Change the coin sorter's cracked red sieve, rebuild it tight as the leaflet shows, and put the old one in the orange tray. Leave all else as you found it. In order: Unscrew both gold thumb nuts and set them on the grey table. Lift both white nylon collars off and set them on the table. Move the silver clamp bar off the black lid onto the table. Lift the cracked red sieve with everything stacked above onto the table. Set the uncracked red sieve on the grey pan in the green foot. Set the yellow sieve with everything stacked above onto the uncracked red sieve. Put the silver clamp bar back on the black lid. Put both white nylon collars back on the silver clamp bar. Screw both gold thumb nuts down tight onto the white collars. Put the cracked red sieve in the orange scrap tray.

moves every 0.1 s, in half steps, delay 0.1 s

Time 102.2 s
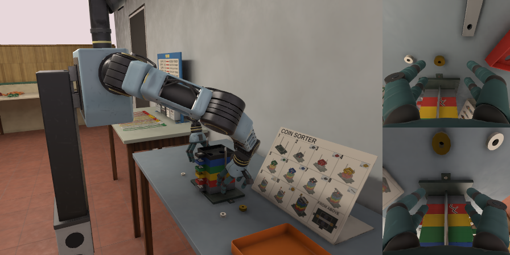C515 R539625501482589541408500460075t519454631i519545631m481546631r481455631e520536419 L510627578512596475591499540075t519545631i519455631m481455631r481545631e437536599

L512490391472502489500
L508492418477502489500
L504496449484500492500
L500496471
L499498488495500497500
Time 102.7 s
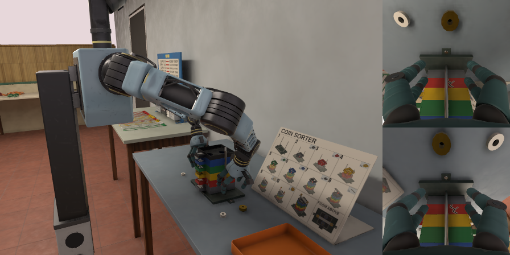C515 R539626501482589541408500460075t519454631i519545631m481546631r481455631e520537419 L513625560518590460592500540075t519545631i519455631m481455631r481545631e437540598

hold
R498498499
hold
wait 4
L497498496
hold
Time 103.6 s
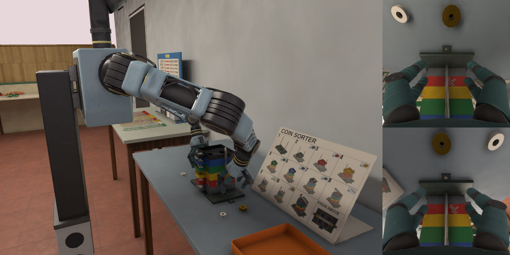C515 R539625501482589541408500460075t519454631i519545631m481546631r481455631e520536419 L513625559518589458592500540075t519545631i519455631m481455631r481545631e436540598

hold
hold
R492504512 L506506487
R485510526 L512512475
R481514540 L518514462
R479514543 L518514458
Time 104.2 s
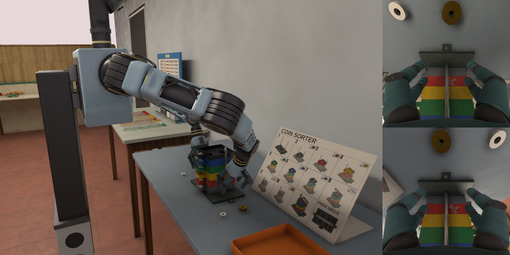C515 R538626502482589541409500460075t519454631i519545631m481546631r481455631e520537420 L514626557518589458592500540075t519545631i519455631m481455631r481545631e438541597

R482508538 L515508463
R484504528 L509504471500498500500
R488500521 L506500478
R490498515 L503498484
R491498514 L505498485500500500500
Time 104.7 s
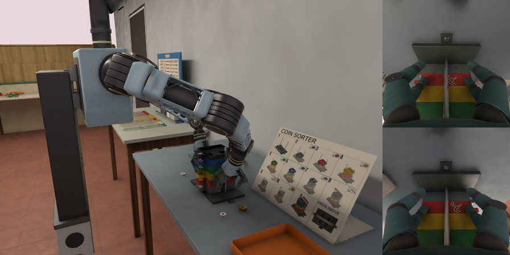C515 R535628509482589541408500460075t519454631i519545631m481546631r481455631e520539426 L517628551518589458592500540075t519545631i519455631m481455631r481545631e442543593

R492500512 L504498487
Rr500499500
R492498512m500499500 Lr500501500
R492494512 L504492487
R492486512 L504486487r500502500
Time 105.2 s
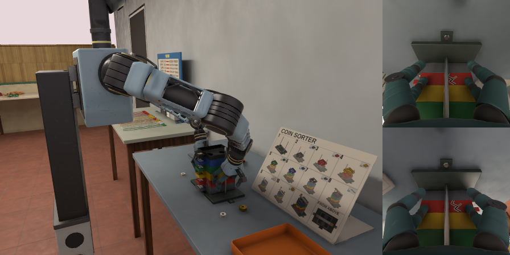C515 R535628510482589541408500460075t519454631i519545631m481546631r481455631e520539427 L517628550518589459592500540075t519545631i519455631m481454631r481545631e442543593

R492478512 L504478487
R490470511 L502470486
R490466511 L501466485
R489464510 L501464485r500502501
R490470511r500499501 L502468486
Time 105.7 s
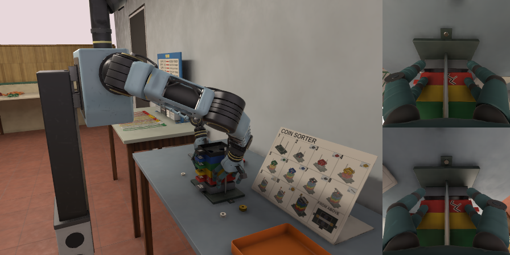C515 R535624510482590541408500460075t519454631i519545631m481546631r481454631e521537425 L517624550518590459592500540075t519545631i519455631m481455631r481545631e442541594

R492476512m500499501 L502476486
R492484512 L504484487
Rm500500501 Lm500499500
L502492486
Lm500498500
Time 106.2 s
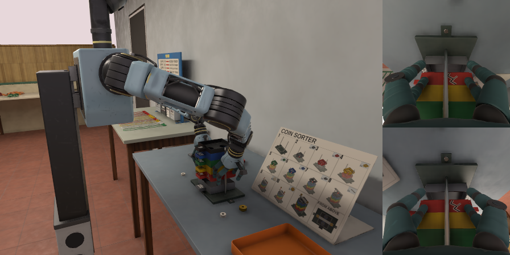C515 R535621510482590540408500460075t519454631i519545631m481545631r481454632e522535424 L517621550518590459591500540075t519545631i519455631m481455631r481546631e441539595

Rm500501500r500501500
hold
R489478513 L502478486
R489448513m500501500 L502448486m500498500e505474509
R489412513r500500499 L501412485
R489384510e510446478 L501384485m500498500r500502499
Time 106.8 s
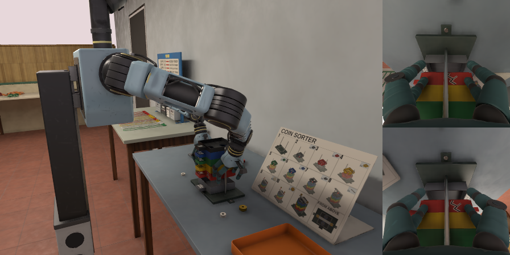C515 R535619510482590540408500460075t519454631i519545631m481545631r481454631e522534423 L517619550518590460592500540075t519545631i519455631m481455631r481545632e441538596

R488368512m500501500e509442477 L499368484
R486360511e508438479 L499360484
R473364505 L486364478
R450380494 L462380468r500503500
R419410479 L431408454
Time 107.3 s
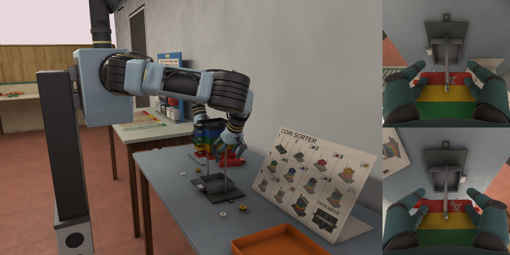C515 R534595510483590541408500460075t519454631i519545631m481546631r481455630e523522417 L517594550518590460592499540075t519545631i519455631m481454631r481545631e438527602

R391446468r500500501 L403444443r500504500
R373474459 L385472434m500499501
R363488457 L376490430
R363502457 L376502430e448496515
R367516458 L380516431
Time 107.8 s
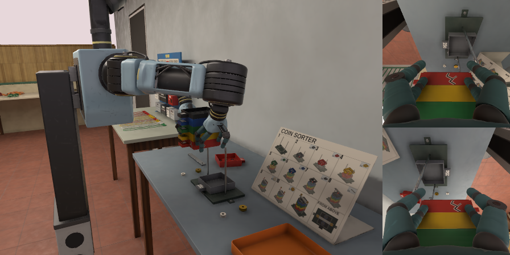C515 R516583502483590541408501460075t519454631i519545631m481546631r481455631e519517405 L498583542519590460592499540075t519545631i519455631m481454631r481545631e426522608

R389544467 L400542441
R421578480e496528498 L431578454
R452610495 L465608468r500504500
R476628504 L486628478
R487634509 L497634483
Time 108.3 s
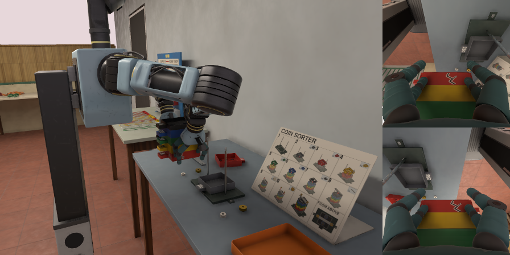C515 R497594494483590541408501460075t519454631i519545631m481546631r481455631e515521399 L480594534518590460592500540075t519545631i519455631m481454631r481545631e419525609

R489634510m500500501 L499636484m500499500r500504501e534558476
R487634509 L499634484m500499500r500504501
R487632509e506562552 L499634484
R489620510 L499620484
R489598513 L501600485
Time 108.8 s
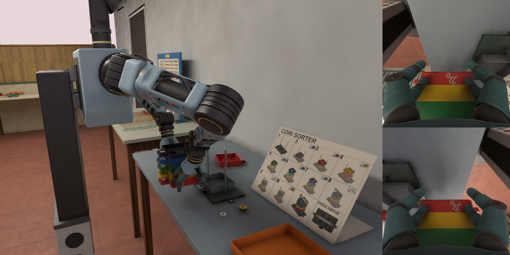C515 R497622494481590540408499460075t519454631i519545631m481545631r481454631e516533407 L479622533517590459592501540075t519545631i519455631m481455631r481546631e423536605

R491572514m500501500 L502572486
R492548512 L502550486
R492528512 L502530486m500497500r500502500
R490514511
L504502487498500499500
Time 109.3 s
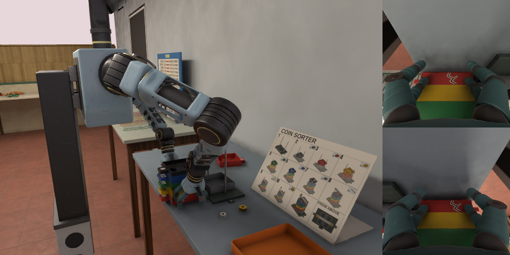C515 R496638494482590540408499460075t519454631i519545631m481545631r481454631e516541412 L479638533518590459592500540075t519545631i519455631m481456631r481547632e426544601

R492500512
Rm500501500 Lm500497499r500502499
Lm500496499
Lr500501499
R496498505 L501496494
R500496496 L497494501
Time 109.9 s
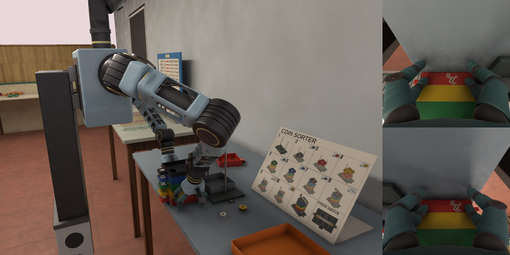C515 R496639494482590541408500460075t519454631i519545631m481546631r481455631e516541412 L479638533518590460592500540075t519545631i519455631m481454631r481546631e426544600

R502496487 L493494510m500497500
R507492477 L488492521
R515480460e499470469 L479480539m500501500r500500501
R524462445m500499500e498450453 L474462554
R535440432 L473440571m500502500r500499500
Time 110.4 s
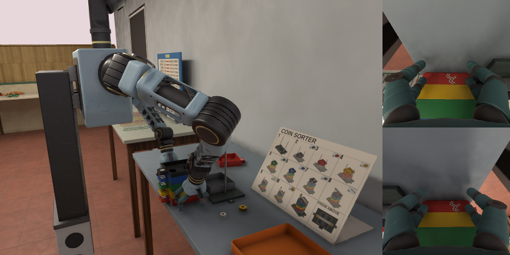C515 R498637490482589541408500460075t519454631i519545631m481546631r481455631e515539410 L477636537518589459592500540075t519545631i519455631m481452631r481547631e424543602

R543420428 L476420582502498501500t500493500i500507500m500507500r500493500e435430538
R552404434496500498500 L487402583507484503500t500487500i500513500m500513500r500488500e435424533
R555392446495500497500 L499390577514468509500t500488500m500513500r500488500e440432524
R558384457490500497500 L508386571520456514500t500488500i500512500m500513500r500488500e452440517
R559382464488500497500 L515384567523450518500t500495500i500510500m500511500r500488500
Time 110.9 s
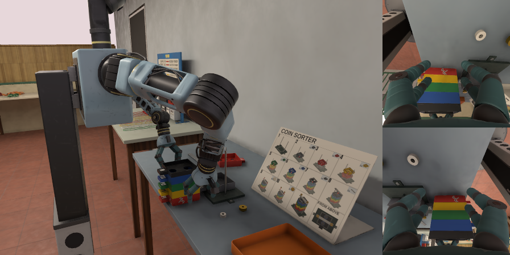C515 R508619477484590540408501460075t519454631i519545631m481546631r481455631e511525395 L474619553520591465587500549052t519533631i519465631m481464631r481536631e411529609

R561382465488498497500 L517382566523448518500t500495500i500505500m500505500r500495500
R560382467488498497500 L518380569522446519500t500496500i500505500m500505500r500495500
R560380467488498497500 L518380569519446520500t500495499i500506499m500506499r500494499
R561380465487500494500 L518380569518448522500t500485496i500523493m500523493r500477493
R561380465487500494500 L518382569517448524500t500495499i500508499m500507499r500492498
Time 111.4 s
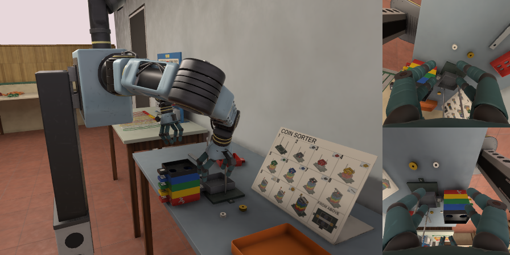C515 R521596470486593533408500460075t519454631i519545631m481546631r481455631e504517385 L478596567517597485564500577034t519525630i519475631m481474630r481526631e404520611

R560384467487500494500 L517384566517448526500t500503501i500496501m500496501r500504501
R554394470488500497500 L516394559514448527500r500511503
R545412475488500497500 L514410549511452523500m500492502
R531438482 L510438534507464517500
R516464490 L506464520506478512500e523482498
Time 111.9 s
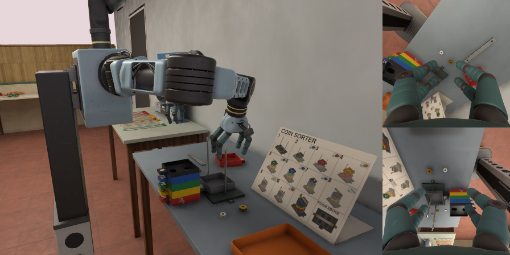C515 R532575463490596526408501460075t519454631i519545631m481546631r481455631e501513383 L481575580504600498533500594034t519525631i519475631m481475631r481525631e408514611

L500484509
hold
hold
R498498499
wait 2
B501500496
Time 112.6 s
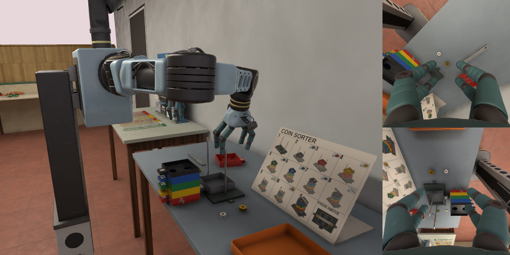C515 R534572463490597524408500460075t519454631i519545631m481546631r481455631e501512383 L482572582500600500527500596035t519526631i519475631m481474631r481526631e411512611

B502500484
B505501467
B507501450
B509501438
B510501431
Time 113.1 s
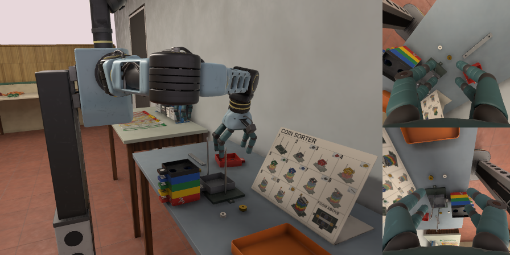C515 R533572452492597525405500470075t519454631i519545631m481546631r481455631e494512377 L493572576500600500537500593035t519526631i519475631m481474631r481526631e423512612

B511502430
B510502433
B509501442
B506501455
B504501471
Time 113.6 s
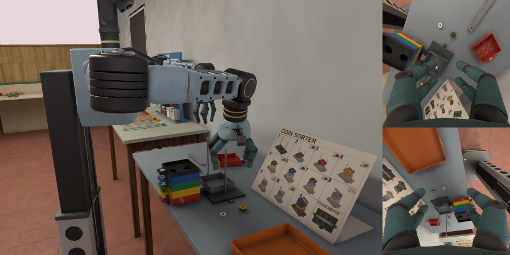C515 R527572428498596526400500493075t519454631i519545631m481546631r481455631e472512364 L517572558500600500557500582035t519526631i519475631m481474631r481526631e458512609

hold
hold
hold
hold
hold
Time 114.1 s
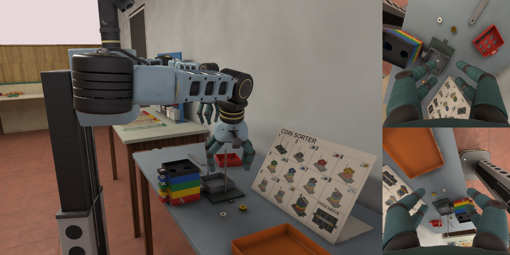C515 R526572425499597526400500496075t519454631i519545631m481546631r481455631e467512362 L520572555500600500560500580035t519526631i519475631m481474631r481526631e465512608

hold
hold
hold
L510494527
L526490556
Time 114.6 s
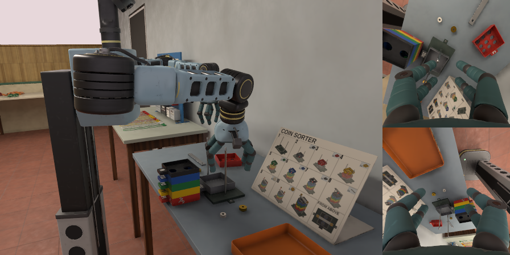C515 R526572425499597526400500496075t519454631i519545631m481546631r481455631e467512362 L520572555500600500560500580035t519526631i519475631m481474631r481526631e465512608

L543484590500502500500
L552482608
L557482621
L559486623500502498500
L557506621
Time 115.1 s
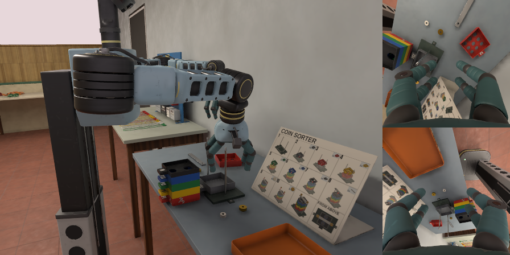C515 R526572425499597526400500496075t519454631i519545631m481546631r481455631e467512362 L530569573499600500561501579035t519526631i519475631m481474631r481526631e462512609

L554534612
L541572589
L529604564
L515624535e521528490
L505634516e523530488
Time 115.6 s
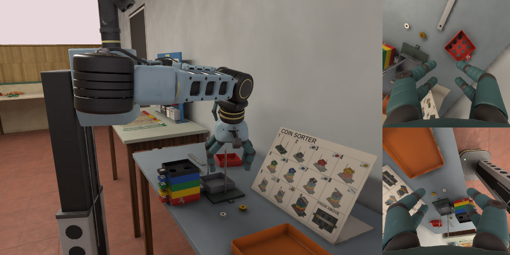C515 R526572425499597526400500496075t519454631i519545631m481546631r481455631e467512362 L540580592499600499561501579035t519526631i519474631m481474631r481526631e465514608

L500638504
L496640500
L496642500
L496640500
L496624498
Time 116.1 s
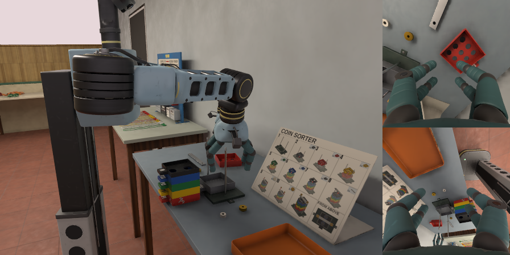C515 R526572425499597526400500496075t519454631i519545631m481546631r481455631e467512362 L540608594499600500561501579035t519526631i519474631m481474631r481526631e470522605

L496602498
L496570498
L496542498
hold
hold
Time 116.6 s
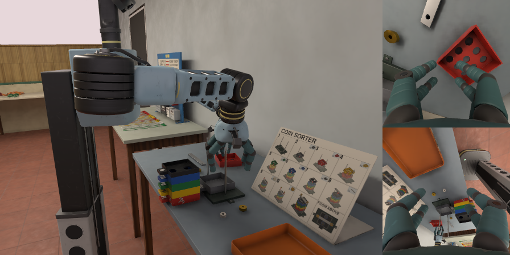C515 R526572425499597526400500496075t519454631i519545631m481546631r481455631e467512362 L540625594500600500561500579035t519526631i519474631m481474631r481526631e474530600

hold
hold
L494522498
L492542497
L490554497
L492552497
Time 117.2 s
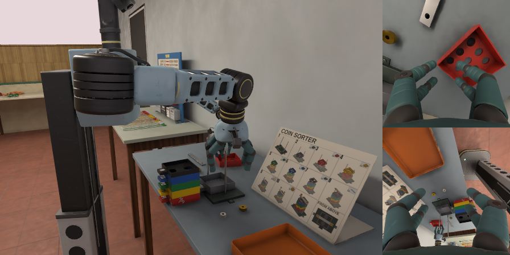C515 R526572425499597526400500496075t519454631i519545631m481546631r481455631e467512362 L540628593500600500561500579035t519526631i519474631m481474631r481526631e475532599

L496542498
L496534500
L498524500
L498518500
hold
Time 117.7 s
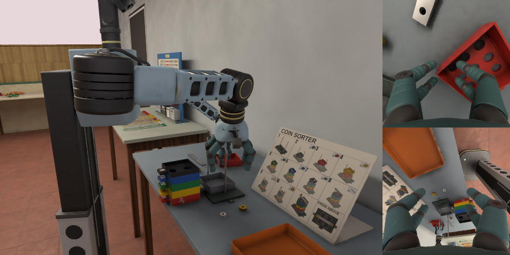C515 R526572425499597526400500496075t519454631i519545631m481546631r481455631e467512362 L539637593500600500561500579035t519526631i519474631m481474631r481526631e477536596

hold
hold
hold
Lt500496500i500504500m500504500r500495500
hold
Lt500496500i500504500m500504500
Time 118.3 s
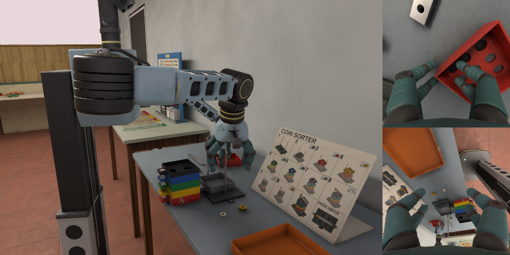C515 R526572425499597526400500496075t519454631i519545631m481546631r481455631e467512362 L539638593500600500561500579032t519524631i519476631m481476631r481524631e477537595

Lt500496500i500504500m500504500r500495500
Lt500496500i500504500m500504500r500496500
Lt500496500i500504500m500504500r500496500
Lt500496500i500504500m500504500r500496500
Lt500496500i500504500m500504500r500496500
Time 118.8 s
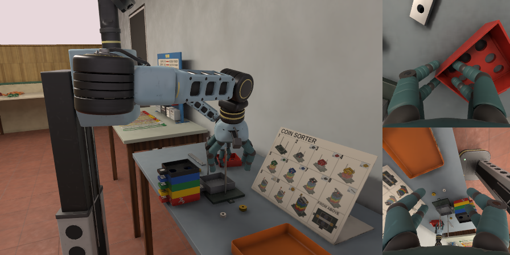C515 R526572425499597526400500496075t519454631i519545631m481546631r481455631e467512362 L539638593500600500561500579020t519518631i519482631m481481631r481518631e477537595

Lt500496500i500504500m500504500r500496500
Lt500496500i500504500m500504500r500496500
Lt500496500i500504500m500504500r500496500
Lt500496500i500504500m500504500r500496500
Lt500496500i500501500m500501500r500496500
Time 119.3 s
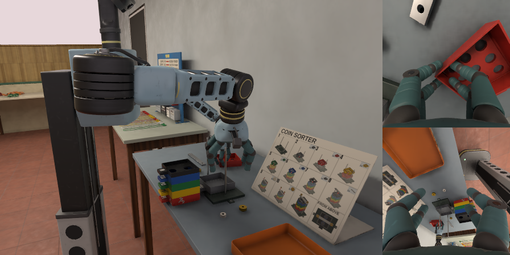C515 R526572425499597526400500496075t519454631i519545631m481546631r481455631e467512362 L539638593500600500561500579009t519512631i519486631m481487631r481513631e477537595

Lt500498500i500499500m500498500r500501500
Lt500491496i500515493m500514494r500485493
Lt500483490i500530483m500529483r500472483
Lt500483490m500529483r500472483
Lm500526485r500474485
L496492500i500526485
L496482500
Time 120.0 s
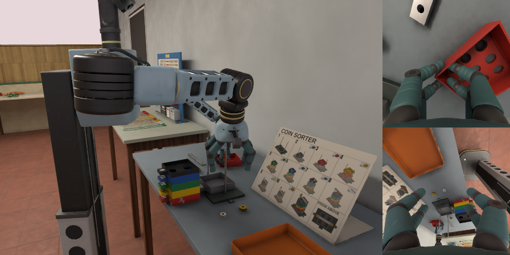C515 R526572425499597526400500496075t519454631i519545631m481546631r481455631e467512362 L539638593500600500561500579002t518508629i519490630m481490630r481509630e477537595

L498464500r500475485
L498442500
L494418506500514500500
L481398515500540500500t501482490i500528482m500528482r500471482
L472386526500566500500t501480488i500531479m500531479r500468478
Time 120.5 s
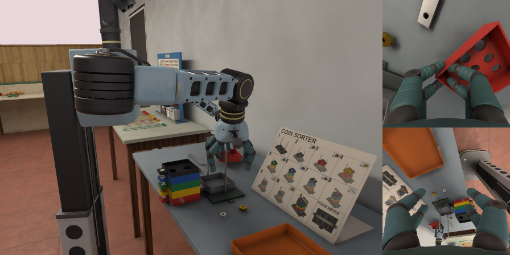C515 R526572425499597526400500496075t519454631i519545631m481546631r481455631e467512362 L539629593500600500564500577002t518508629i519490630m481491629r481509630e475533599

L469378536500584500500t501477486i500534475m500534475r500465474
L471376542500592500500i500534476r500466475e443444540
L475376542500596500500m500534476e447448532
L479378539500596502500
L482380529500598502500
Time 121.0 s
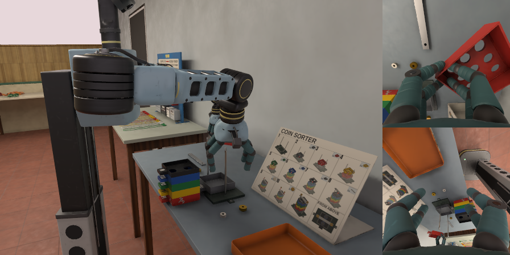C515 R526572425499597526400500496075t519454631i519545631m481546631r481455631e467512362 L533605601501600500596499529001t518508629i519491629m481491629r481509630e463521608

L483386515500598502500
L484394497500598500500
L486406479500596500500
L487422461500596500500
L490438447500596502500
